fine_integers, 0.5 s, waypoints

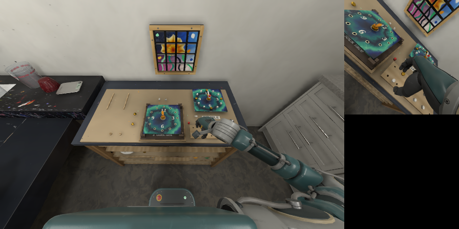R 420 -160 892, 1 0 -100, 98 19 1, 54, tips 15 13 125, 23 81 126, 6 82 125, -10 40 66, -21 39 60. Base. Head 0 54. Camera 125 -4 1455, 59 0 -81, 0 -100 0
42044,-16021,89198,19938,24249,97,5358,1503,1262,12455,2326,8090,12554,606,8152,12547,-970,4027,6583,-2102,3883,5993,0,0,0,-14,9410

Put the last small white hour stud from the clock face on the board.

42325,-16114,86094,22157,22239,127,2958,1501,2517,12462,2328,6847,12564,603,6835,12548,-978,4036,6574,-2122,3885,6012,-4,-3,0,-5,9412
